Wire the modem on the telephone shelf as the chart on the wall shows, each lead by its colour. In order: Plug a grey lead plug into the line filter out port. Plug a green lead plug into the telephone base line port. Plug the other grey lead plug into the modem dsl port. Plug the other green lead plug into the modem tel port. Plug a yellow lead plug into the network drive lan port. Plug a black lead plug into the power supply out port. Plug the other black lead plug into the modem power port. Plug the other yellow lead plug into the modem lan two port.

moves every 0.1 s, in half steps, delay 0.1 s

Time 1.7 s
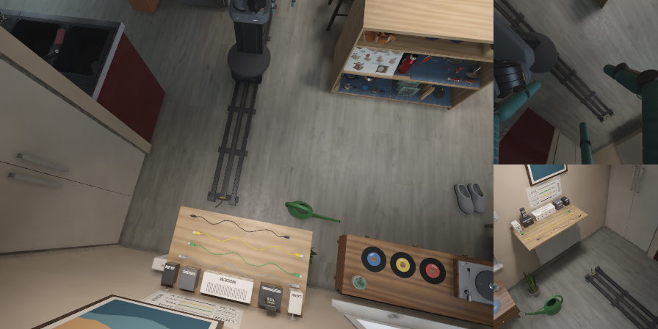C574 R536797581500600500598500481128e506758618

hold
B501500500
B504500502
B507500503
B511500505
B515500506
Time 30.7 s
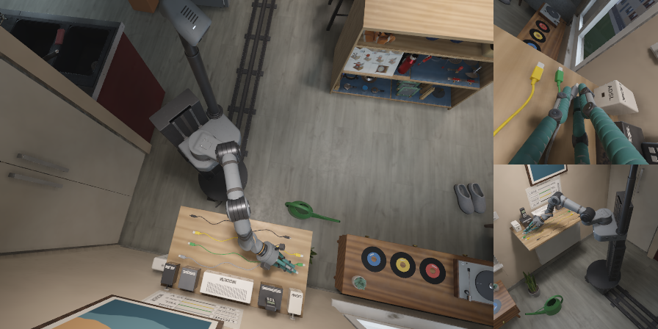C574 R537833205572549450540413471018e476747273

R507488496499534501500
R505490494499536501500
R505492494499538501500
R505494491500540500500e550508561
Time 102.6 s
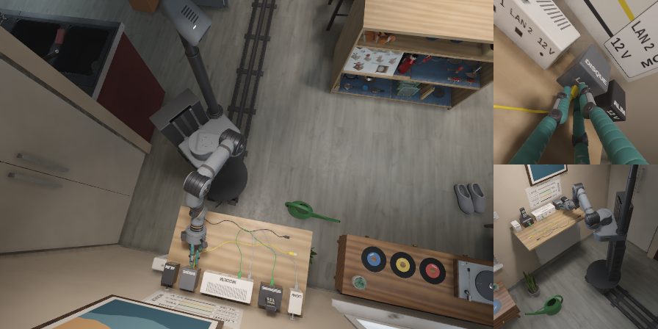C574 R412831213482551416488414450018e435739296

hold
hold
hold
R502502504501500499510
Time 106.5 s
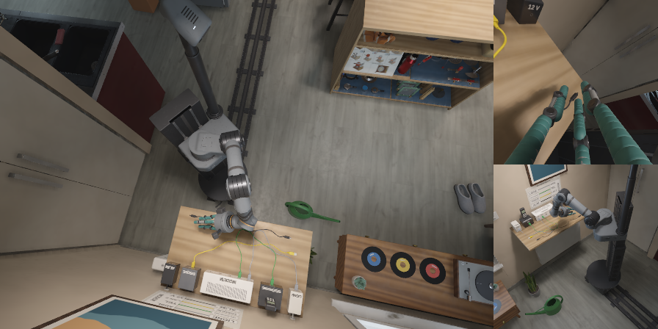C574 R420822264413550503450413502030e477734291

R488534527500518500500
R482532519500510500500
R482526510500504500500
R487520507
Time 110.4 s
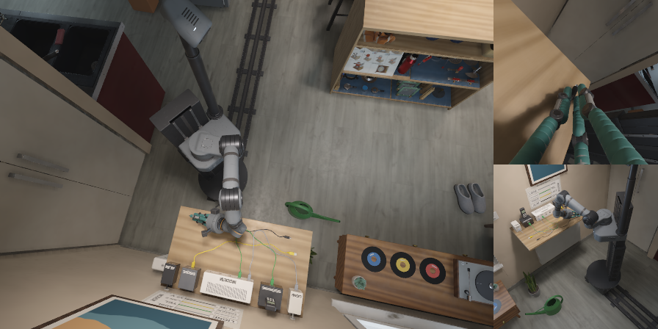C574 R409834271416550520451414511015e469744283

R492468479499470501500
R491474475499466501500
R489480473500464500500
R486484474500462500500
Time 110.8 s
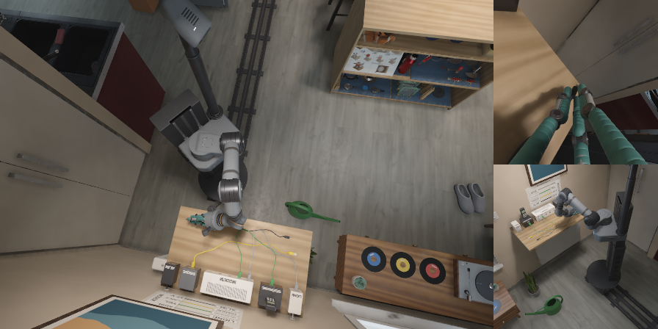C574 R407827266413550502450413501015e469737290

R486486474500462500500
R486488474500462500500
R488490472499462501500
R486494471499462501500
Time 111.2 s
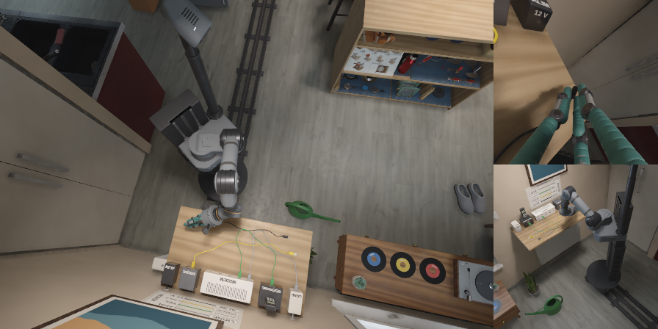C574 R404824261416550478452413487015e465732297

R486496471500462500500
R485496469500462500500
R483494468500462500500
R483496468500462500500
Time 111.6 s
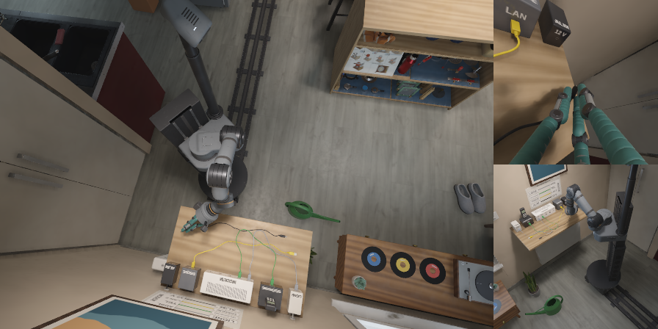C574 R401823254425549455458413474015e458730303

R482498467500460500500
R481500465499460499500
R479500464499460499500e427498511
R481502462500462500500e426500496
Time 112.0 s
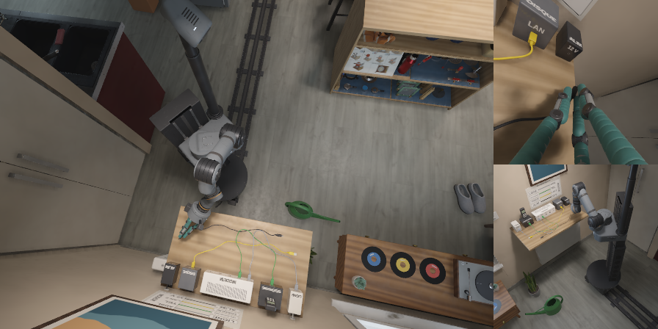C574 R397823247441549436467413464015e446729308

R480506460500462500500e422502490
R478510460500462500500e419510490
R478512460499464499500e420512488
R479514461499466499500e423514482
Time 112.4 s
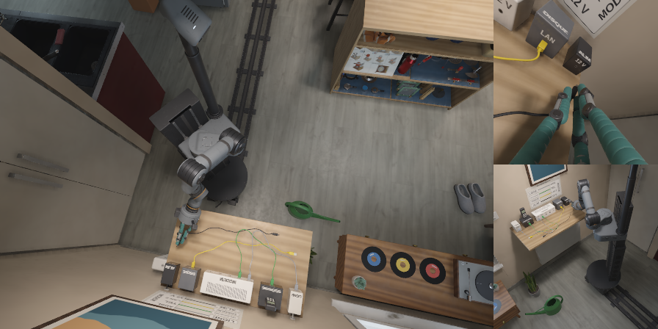C574 R393824239460550423478413456015e430729306

R479516461500470500500
R479520458500476500500
R480520460500480500500
R485518464499488501500
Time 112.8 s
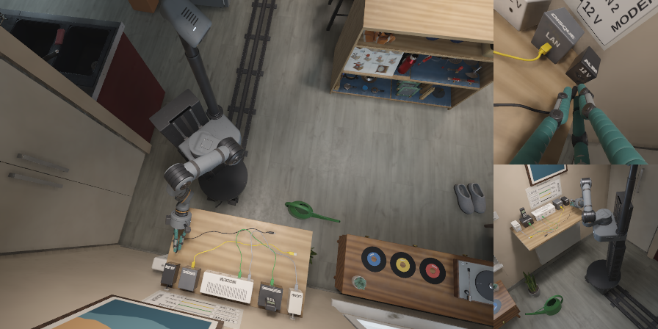C574 R389827230478550416487413452015e417733302

R486514468499494501500
R494508475
R495502485
R497500492500500500500
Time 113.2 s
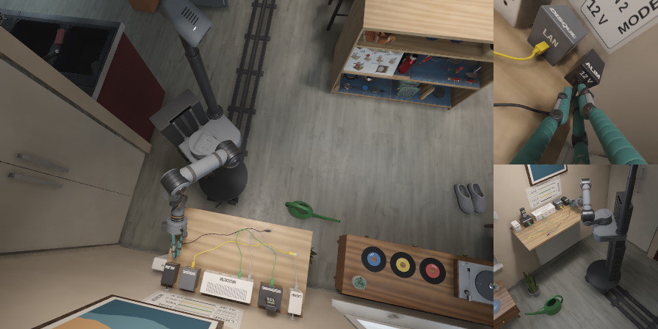C574 R387831223484550415490413451015e413738298

hold
hold
hold
hold
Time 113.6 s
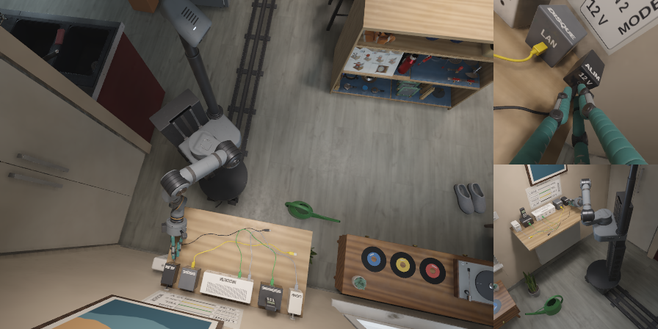C574 R387831222484550415490413451015e413738298

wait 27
R498500496499502499500
R497500492499504499500
R498500490
R500500492
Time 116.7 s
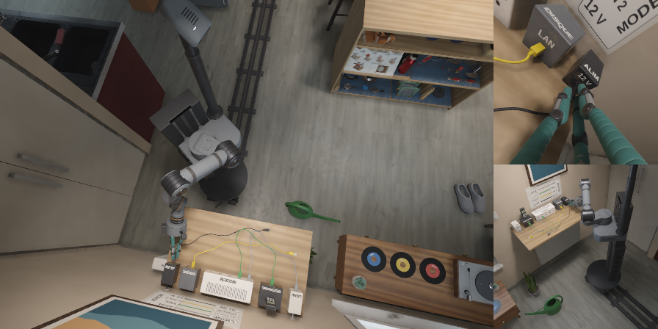C574 R386831221483549415489413452015e413738297

R498500493
R497500492
R497498492
R497498492
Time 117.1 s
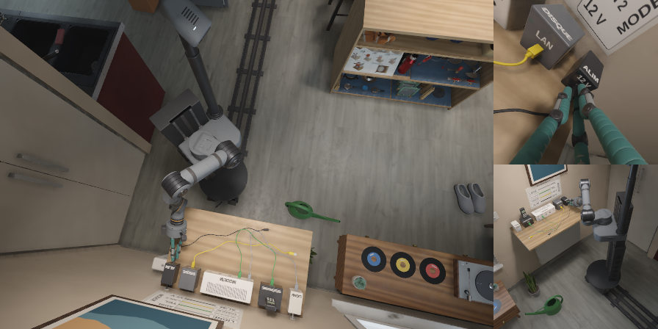C574 R386831220482549415489413452015e414739296

R498498490
R497498489
R497498486
R497498483
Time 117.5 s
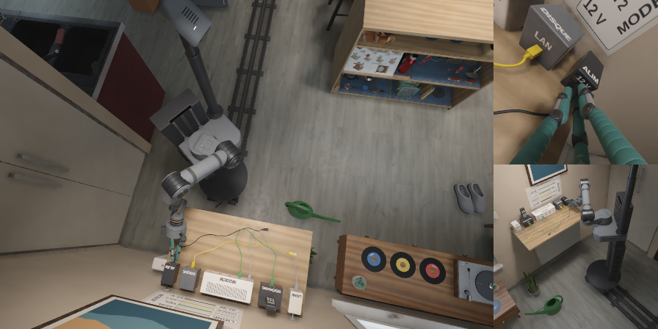C574 R386831219482550415488413451015e414739296

R495496482496500502500
R495496479
R494496478
R494496478
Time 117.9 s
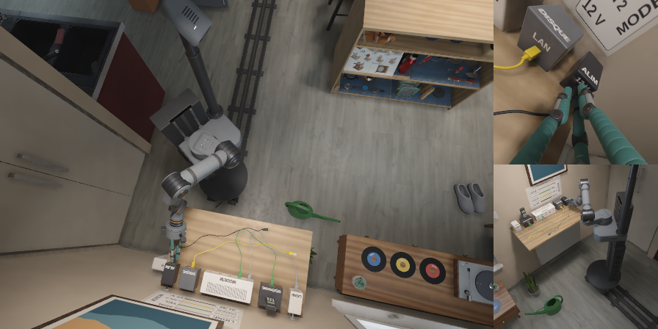C574 R386831218482550415488413452015e414739295

R500502497500500500500
R499500499497500503500
hold
hold
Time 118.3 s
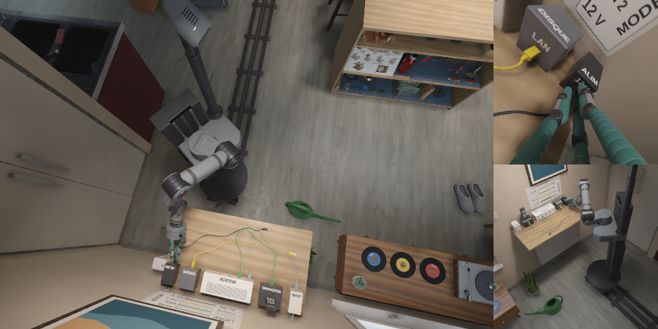C574 R386831218482549415489413452015e414739295

hold
hold
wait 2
R499498501497500500500
R499498504
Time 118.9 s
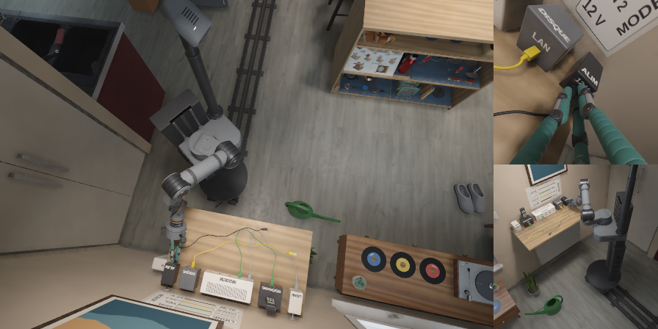C574 R386831218482549415489413452015e414739295

R500498506499500501500
hold
hold
hold
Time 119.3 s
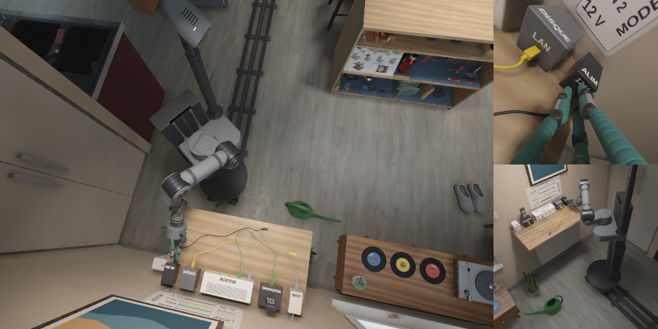C574 R386831218482548414490412453015e414740295

hold
R500498503500500500511
R499498501
hold
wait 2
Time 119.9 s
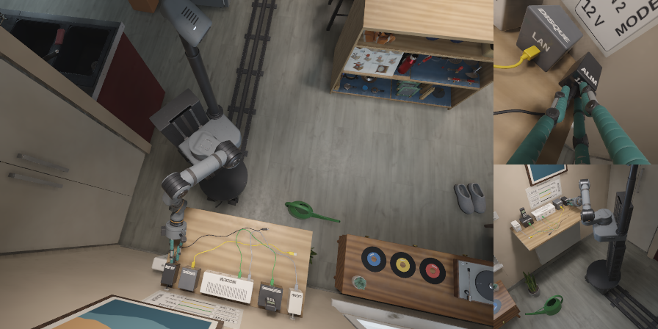C574 R386830218482548414490412453027e413739295

hold
hold
hold
R502492504500500500504
R506484508500498500500
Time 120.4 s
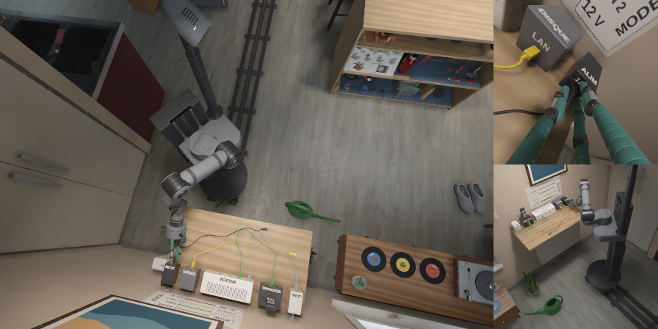C574 R386830218482548414490412453027e413739295

R515472517500494500500
R526466525500490500500
R543464533500482500500
R559468536500474500500
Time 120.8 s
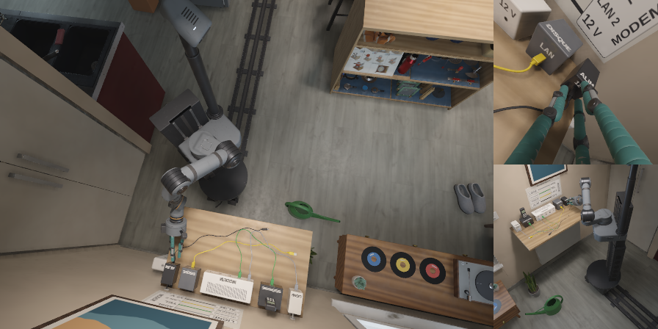C574 R390824222486548413492412453031e415734299

R566476535500466500500
R569484532500462500500
R567488531500462500500
R569492526501462499500
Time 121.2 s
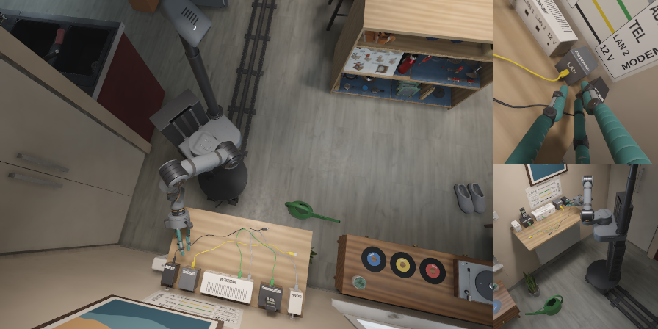C574 R404819230507548413504412452030e414728305

R567496525501460499500
R567498525500460500500
R566500524500462500500e494504500
R567500522500460500500e500502497
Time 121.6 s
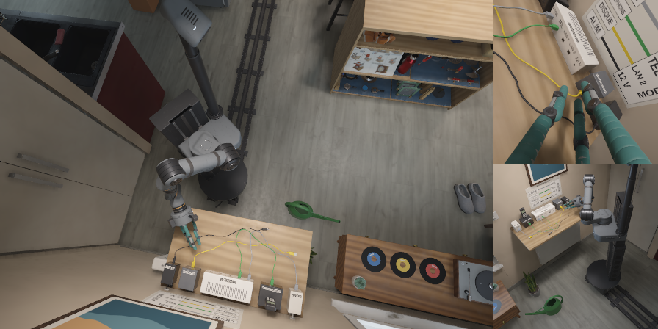C574 R418818235531548418517412455031e412727307

R566500521500460500500
R564502519500462500500
R564502519501462501500
R564502519501462501500
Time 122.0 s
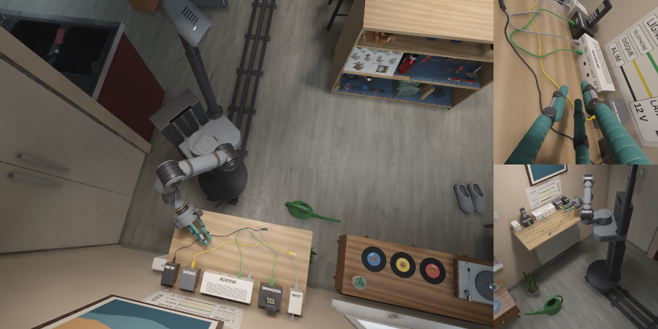C574 R432818240552548430530413462031e412728305

R563502518500464500500
R564502517501464499500
R564504517500462500500
R566504518500462500500
